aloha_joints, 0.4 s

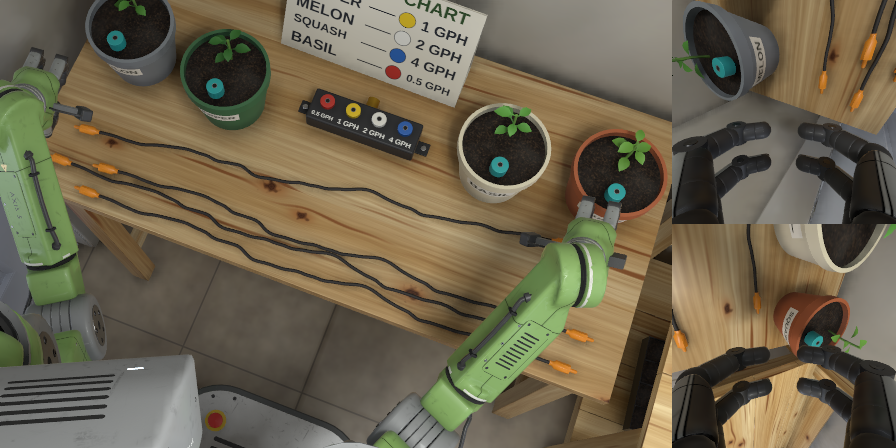R joints 24 -1 37 89 37 -110 6, 580 -412 979, 54 -22 -81, 84 17 52, 25, tips 18 -20 131, 18 20 131, -18 20 131, -18 -20 130. L joints 33 -8 40 94 38 -113 11, 508 470 971, 48 29 -83, -86 -3 -51, 25, tips 18 20 131, 18 -20 130, -18 -20 130, -18 20 130. Torso joints 729. Base. Camera 102 -175 2226, 27 10 -96, 36 -93 0
[0.580, -0.133, 0.701, 1.645, 0.671, -1.974, 0.184, 0.20, 0.018, 0.020, 0.131, 0.018, -0.020, 0.130, -0.018, -0.020, 0.130, -0.018, 0.020, 0.130, 0.419, -0.009, 0.648, 1.561, 0.644, -1.915, 0.098, 0.20, 0.018, -0.020, 0.131, 0.018, 0.020, 0.131, -0.018, 0.020, 0.131, -0.018, -0.020, 0.130, 0.729, 0.000, 0.000, 0.000]

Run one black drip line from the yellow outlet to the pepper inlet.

[0.581, -0.127, 0.704, 1.648, 0.680, -1.991, 0.193, 0.20, 0.018, 0.020, 0.131, 0.018, -0.021, 0.131, -0.018, -0.021, 0.131, -0.018, 0.021, 0.131, 0.421, -0.009, 0.661, 1.555, 0.649, -1.925, 0.101, 0.19, 0.018, -0.020, 0.131, 0.018, 0.020, 0.131, -0.018, 0.020, 0.131, -0.018, -0.021, 0.130, 0.685, 0.000, 0.000, 0.000]
